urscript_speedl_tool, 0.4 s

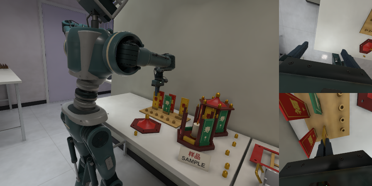R 170 323 1145, 0 100 0, -69 0 -72, 3. L -260 83 1294, 1 100 0, 72 -1 -70, 110. Base. Camera 463, 2 27 96, 100 -9 0

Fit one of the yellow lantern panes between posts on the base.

speedl(in_tool([0.107, 0.087, -0.103, 0.00, 0.00, 0.00]), a=5) # right
rq_move(255) # right
speedl(in_tool([0.000, 0.000, 0.000, 0.00, 0.00, 0.00]), a=5) # left
rq_move(0) # left
set_base([0.000, 0.000, 0.000])
